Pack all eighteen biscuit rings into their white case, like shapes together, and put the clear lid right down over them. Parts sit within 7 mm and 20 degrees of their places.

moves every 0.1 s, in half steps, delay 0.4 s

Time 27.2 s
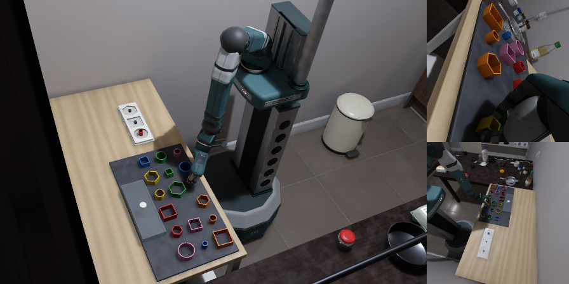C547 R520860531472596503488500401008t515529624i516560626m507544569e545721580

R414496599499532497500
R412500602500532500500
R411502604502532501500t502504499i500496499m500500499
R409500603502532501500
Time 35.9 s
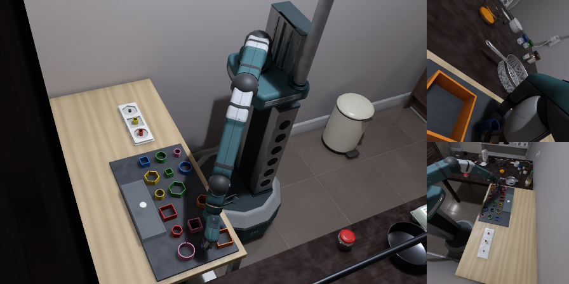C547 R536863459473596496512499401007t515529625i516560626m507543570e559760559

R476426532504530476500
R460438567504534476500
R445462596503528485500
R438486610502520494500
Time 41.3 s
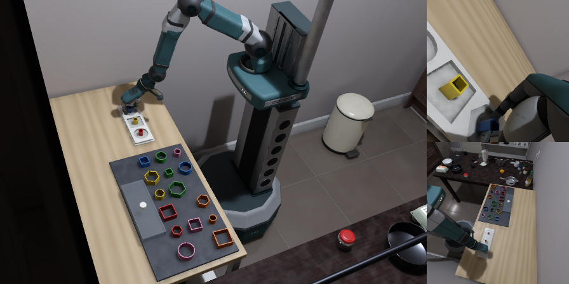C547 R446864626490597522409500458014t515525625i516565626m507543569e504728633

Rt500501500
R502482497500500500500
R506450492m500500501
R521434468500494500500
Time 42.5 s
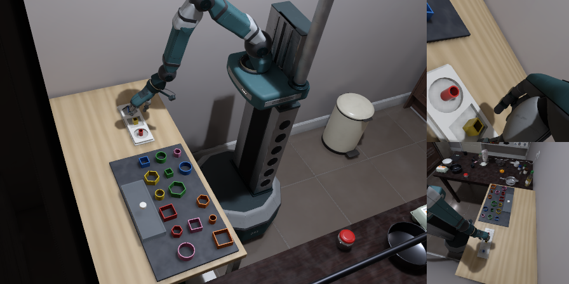C547 R462851603487597518418500443027t515518625i516577625m506543574e516715622

R581502383498470496500
R581500383497470498500
R581500383497472498500
R583500384498472496500
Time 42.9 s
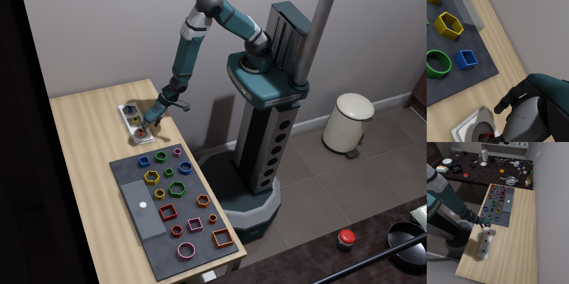C547 R477851581485598514431500428027t515518625i516577625m506543574e523714609

R584502383498472496500
R584502383498472496500
R584500383498474496500
R583500384498474496500
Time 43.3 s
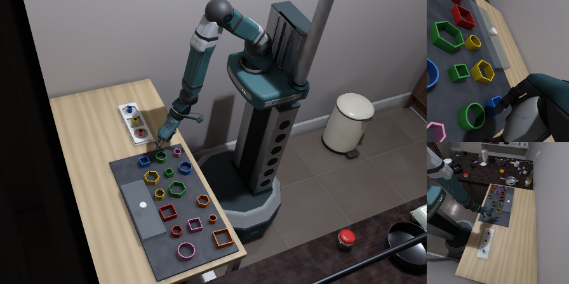C547 R493851559484598510447500415027t515518625i516577625m506543574e531714598

R583500384498476496500
R583500384498476496500
R583500384498478496500
R583500384498478496500
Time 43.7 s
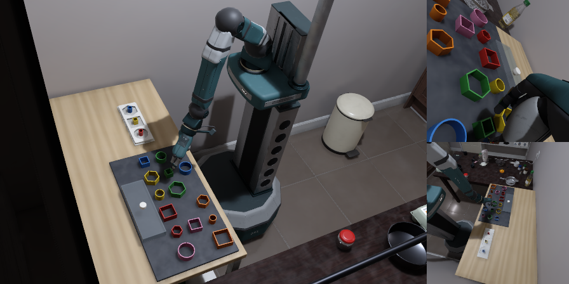C547 R508851536485599506464500407027t515518625i516577625m506543574e541716587

R583500387498480496500
R581502391498482496500
R577504393498484496500
R566516409499486497500
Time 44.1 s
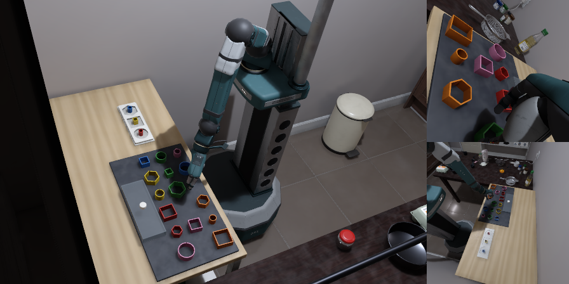C547 R524851513486599504479501402027t515518625i516577625m506543574e550721578

R549532434498490499500
R530534462
R513520485
hold
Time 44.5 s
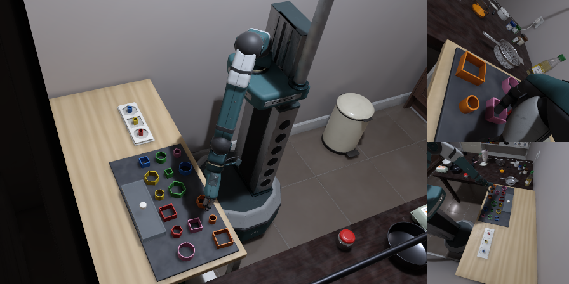C547 R540853491488599502491501400027t515518625i516577625m506543574e558728571

hold
R502500501500500500500
hold
R500506500t500505500i500495500
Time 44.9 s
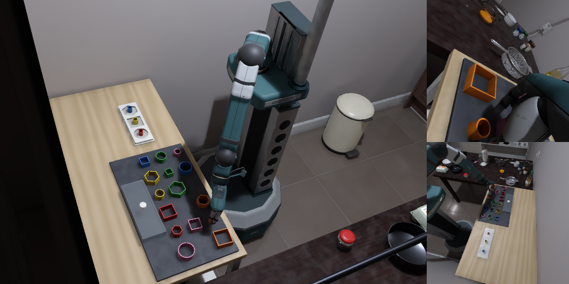C547 R542857487488599501492500400027t515518625i516577625m506543574e559734567

R500518500
R500528500t500505500
R500530500t499505500i499496500
R500520500t499505500i499496500
R500510500t500505500i500495500
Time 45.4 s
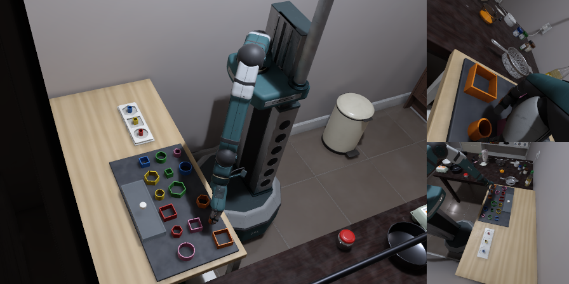C547 R543858487488599501492500400022t516521625i516573625m506543574e559735567

Rt500505500i500495500
Rt500505500i500495500
Rt500501499i500499499
Rt500504499i500496499m500500498
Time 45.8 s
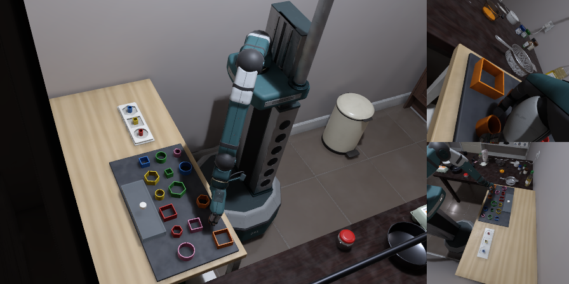C547 R543863487488599501492500400015t515526625i515569625m506543574e559738565

Rm500500497
R499480502t500505499i500495499
R498444503m500500497
R482426524500504500500m500500497
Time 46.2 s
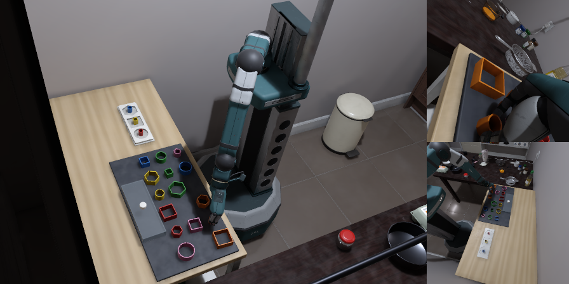C547 R543863487488599501492500400013t515528625i515568625m506543574e559738565

R453436562500512500500
R429462595500518500500
R417484608500522500500
R414496611503524499500
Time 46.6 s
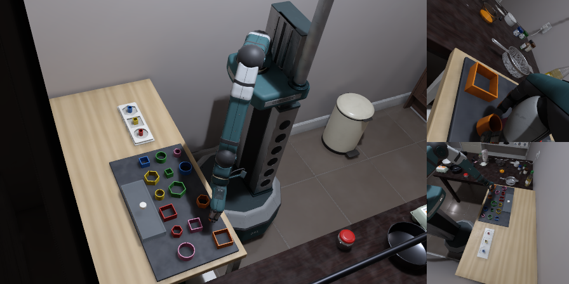C547 R541854489488599501491500400012t515528625i515567625m506543570e559731569

R412502612503524499500
R410502613502526501500
R409500614500528500500
R410500616502528501500
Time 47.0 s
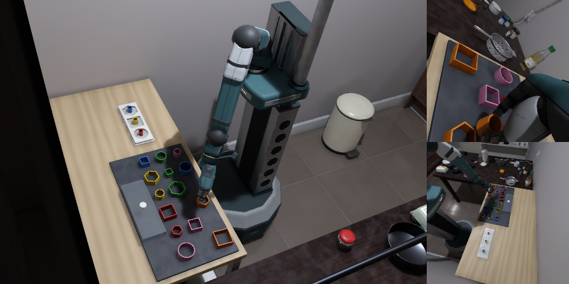C547 R524849512489599503475500403012t515528624i515567625m506543569e552720578

R410502616502530501500
R407502616502530501500
R407500616502532501500
R409500617503532499500
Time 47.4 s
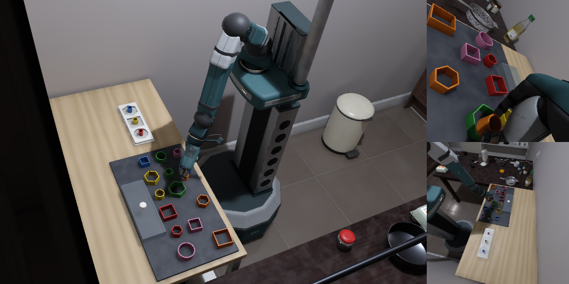C547 R509849532489599504459500409012t515528624i515567625m506543569e542716587

R409500617502534501500
R408500619502534501500
R406500618502534501500
R410502616502532501500
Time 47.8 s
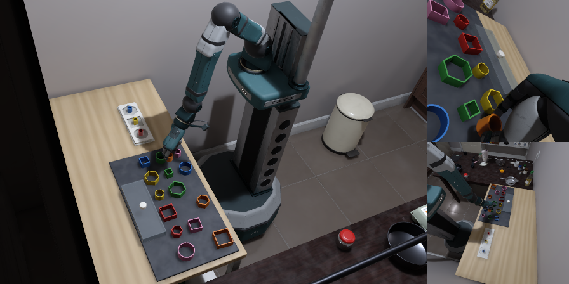C547 R492849554491599507441500420012t515528624i515567625m506543569e533713597

R412506612502532501500
R424518598502526501500
R445534574502520501500
R467538545502512501500
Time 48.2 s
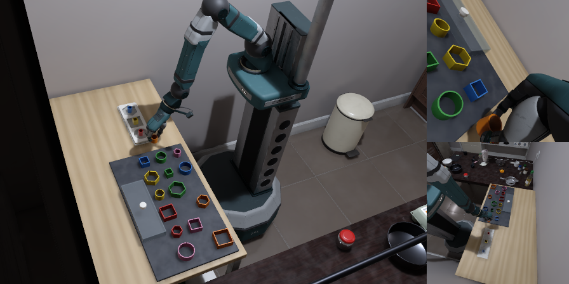C547 R473849579493599509422500438012t515528624i515567625m506543569e524713609

hold
hold
R498500503
hold
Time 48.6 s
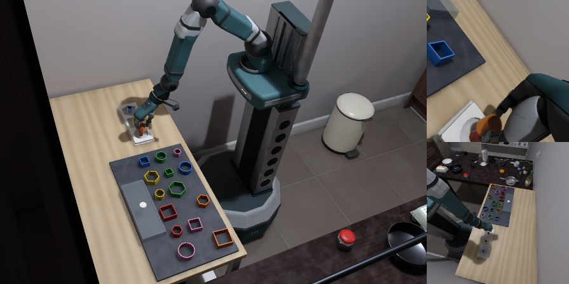C547 R464855592494599510415501448012t515528624i515567625m506543569e516718615

R499504502
R499506502499502502500
R499512502496504502500
R499514502
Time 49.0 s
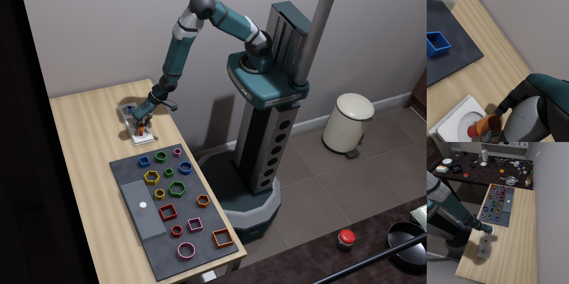C547 R463855592494599510415500448012t515528624i515567625m506543569e515719616

R500516500
R500520500
R500522500
R500522500
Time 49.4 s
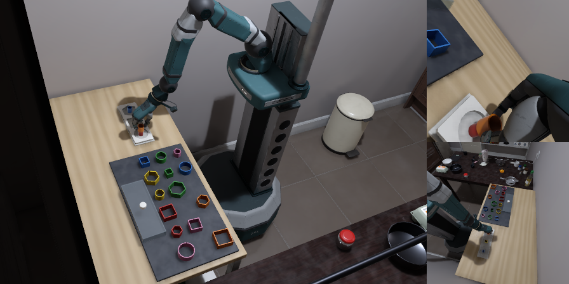C547 R463857592493599509414499449012t515528624i515567625m506543569e513721616

R502520501
R500514500
R500508500
R500504500
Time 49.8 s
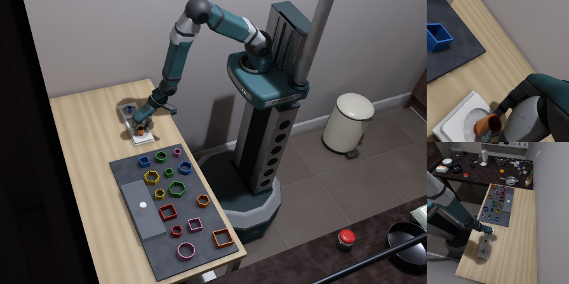C547 R463862592493599509414499449012t515528624i515567625m506543569e511724615

hold
hold
Rt500502500i501498500
Rt500499500i500499500
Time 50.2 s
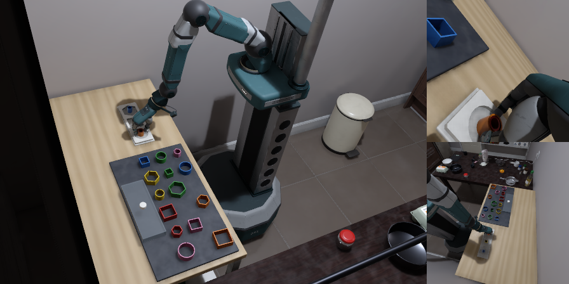C547 R463864592493599509414499449012t515528624i515567625m506543569e510726614

Rt500498500i500502500
Rt500496500i500504500
Rt500489500i500510500m500500501
Rt501491500i500508500m500500502
Ri500505500m500500504
Ri500501500m500500504
hold
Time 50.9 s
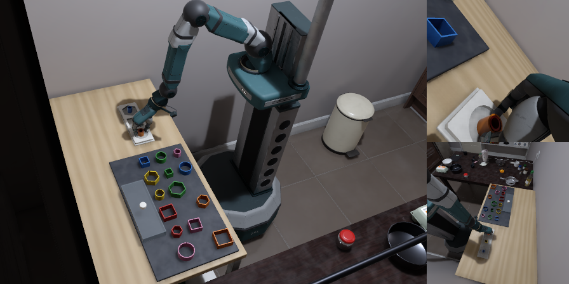C547 R463864593493599509414499449016t515525625i515570625m506543569e510726614

hold
R503480495
R507446490498500499500
R523430465495498497500
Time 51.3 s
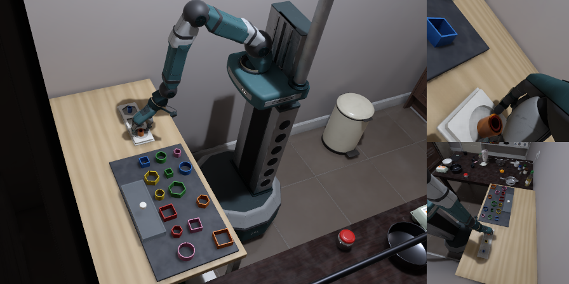C547 R463864593493599509414499449027t515517625i515577625m506543573e510726614

R548444429487498494500m500500501
R564468398482498490500
R573488385481498489500
R575498382479498488500
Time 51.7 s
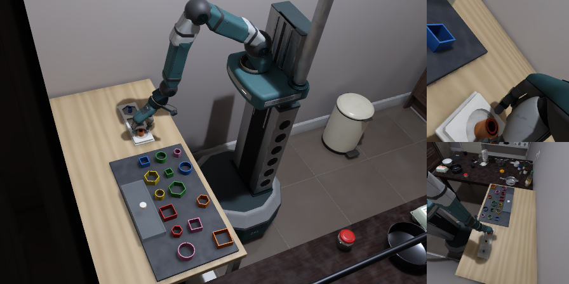C547 R465855590494600507414498449027t515517625i515577625m506543574e515719614

R578500381480498487500
R576502380480498487500
R574504383481500485500
R564516401485500487500
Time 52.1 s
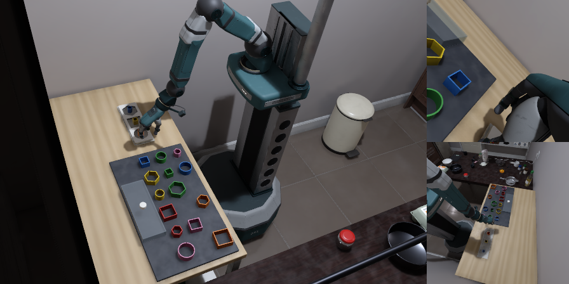C547 R477851571499600496415498448028t515517625i515577625m506543574e524716605

R549534427490500491500
R530536455494500494500
R515520478497500498500
hold
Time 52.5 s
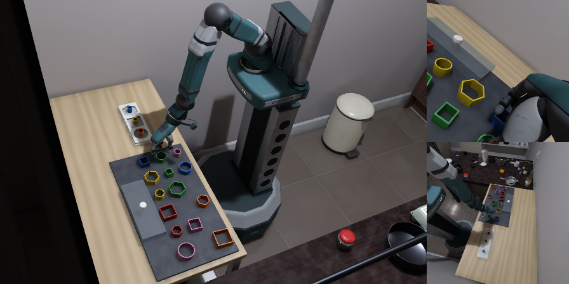C547 R492852547509598484415499448028t515517625i515577625m506543574e531718593

hold
hold
R498514499t500506500i500495500
R498526499
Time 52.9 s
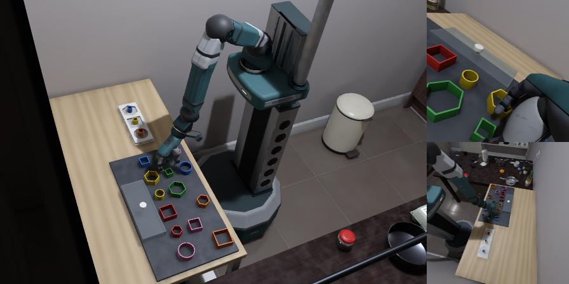C547 R497857539513597480415500448028t515517625i515577625m506543574e531723589

R500530500i500495500
R500526500t500505500i500495500
R500516500t500504500i500495500
Rt500504500i500495500
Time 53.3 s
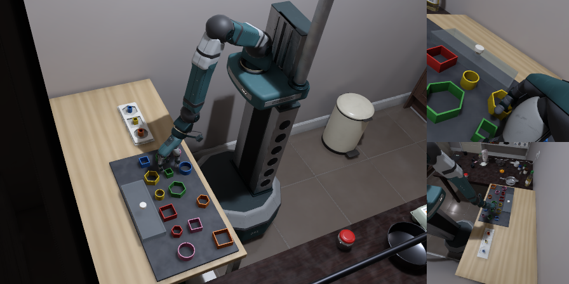C547 R497859539513597480415500448022t516521625i515573625m506543574e530725588

Rt500505500i500495500
Rt499505500i500495500
Rt499502499i500497499
Rt500504499i501496499m500500498
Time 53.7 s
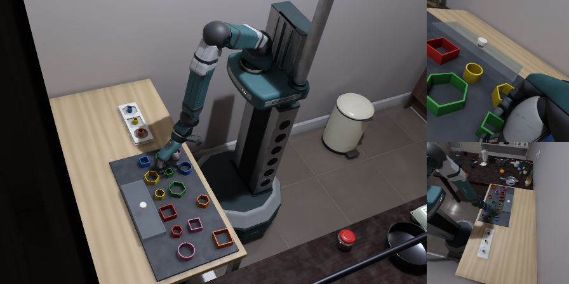C547 R497863539512597480415500448016t516525625i515569626m506543574e529728586

R500500500502496501500m500500497
R501500498512484508500t501506499i500494499m500500497
R502502497519468515500m500500497
R503502495524456521500
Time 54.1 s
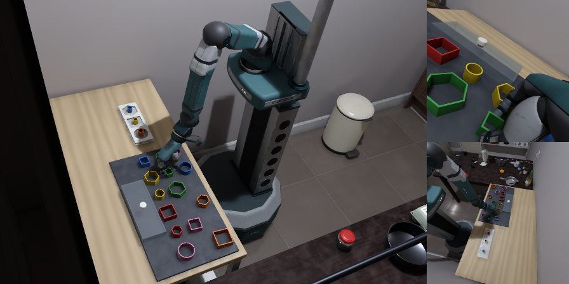C547 R497863539512597480415500448013t515527625i515567626m506543574e529728586

R506502494527450525500m500500497
R506502494524446528500
R508502496522446532500
R507502497518446534500
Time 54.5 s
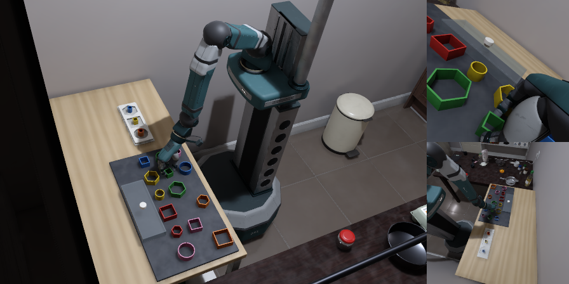C547 R497863539508599490424499435012t516527625i515566626m506543571e530727586

R508502498517448536500
R507502500513452535500
R506498502509464530500
R502474501500492507500
